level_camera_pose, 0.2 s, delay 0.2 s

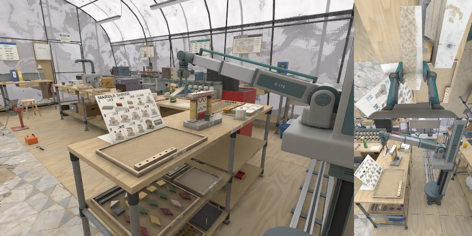R 45 169 1362, 0 100 0, 72 0 -69, 40. Base. Camera 1294, 0 27 96, 100 0 0
R511542591500600500572500431040 B500500500

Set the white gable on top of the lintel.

R536528596500600500570500429029
